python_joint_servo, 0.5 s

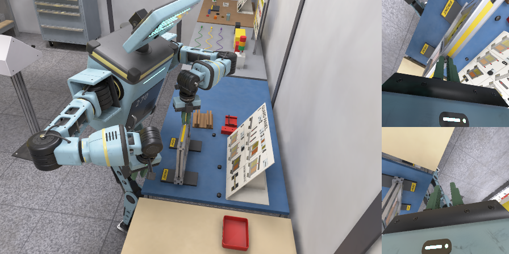R joints 119 79 -97 122 -74 104 74, 318 -384 229, -30 0 -95, -47 -87 14, 24. L joints 112 8 -83 112 97 -96 -122, 326 -33 255, -1 0 -100, 72 69 0, 9. Torso joints 466. Base. Camera 775 -950 1043, -33 71 -63, 88 46 6
right.servo_j([2.077, 1.374, -1.691, 2.126, -1.300, 1.814, 1.295])
right.gripper.move(0.024)
left.servo_j([1.962, 0.141, -1.446, 1.955, 1.684, -1.673, -2.127])
left.gripper.move(0.009)
torso.move(0.466)
base.move(0.000, 0.000, 0.000)

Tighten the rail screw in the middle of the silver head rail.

right.servo_j([2.076, 1.374, -1.692, 2.125, -1.301, 1.813, 1.294])
left.servo_j([1.934, 0.137, -1.423, 1.955, 1.662, -1.702, -2.897])
left.gripper.move(0.000)
